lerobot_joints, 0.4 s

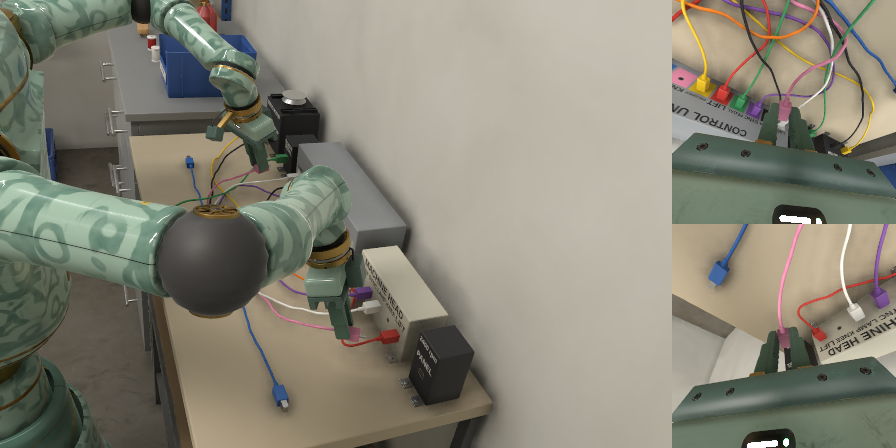R joints 113 48 -117 108 -129 86 -111, 526 -277 98, 26 -17 -95, 52 85 -1, 16. L joints 108 40 -107 110 -134 94 -113, 519 192 116, 30 12 -95, -38 93 0, 16. Torso joints 308. Base. Camera 210 -870 705, 36 76 -54, 93 -35 12
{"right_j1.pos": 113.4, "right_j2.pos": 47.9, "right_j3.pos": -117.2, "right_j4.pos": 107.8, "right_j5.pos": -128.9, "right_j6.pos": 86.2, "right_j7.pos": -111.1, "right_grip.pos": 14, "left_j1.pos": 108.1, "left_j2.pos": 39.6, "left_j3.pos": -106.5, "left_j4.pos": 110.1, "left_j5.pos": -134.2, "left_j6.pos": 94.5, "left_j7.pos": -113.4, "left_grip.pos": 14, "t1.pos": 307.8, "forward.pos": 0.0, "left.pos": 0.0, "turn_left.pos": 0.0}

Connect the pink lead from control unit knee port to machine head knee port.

{"right_j1.pos": 111.6, "right_j2.pos": 47.9, "right_j3.pos": -116.6, "right_j4.pos": 102.9, "right_j5.pos": -125.0, "right_j6.pos": 77.5, "right_j7.pos": -127.9, "right_grip.pos": 0, "left_j1.pos": 105.5, "left_j2.pos": 29.5, "left_j3.pos": -105.2, "left_j4.pos": 101.4, "left_j5.pos": -131.7, "left_j6.pos": 89.1, "left_j7.pos": -121.0, "left_grip.pos": 0, "t1.pos": 307.8, "forward.pos": -0.1, "left.pos": 0.0, "turn_left.pos": 0.0}
